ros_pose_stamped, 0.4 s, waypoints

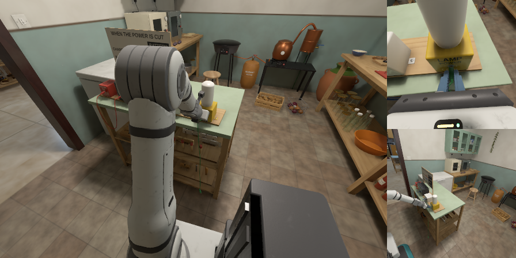R 79 -602 879, -9 -71 -70, -99 14 -1, 12. Base. Head -75 40. Camera -54 67 1369, 20 -74 -64, -97 -26 0
pose: {position: {x: 0.0787, y: -0.6024, z: 0.8794}, orientation: {x: 0.604, y: -0.696, z: 0.257, w: 0.290}}
gripper: {position: 0.0116}
base: {forward: 0.0000, left: 0.0000, turn_left: 0.000}
head: {pan: -1.308, tilt: 0.700}

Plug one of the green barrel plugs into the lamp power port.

pose: {position: {x: 0.0790, y: -0.6002, z: 0.8821}, orientation: {x: 0.603, y: -0.696, z: 0.258, w: 0.292}}
gripper: {position: 0.0003}
head: {pan: -1.305, tilt: 0.699}
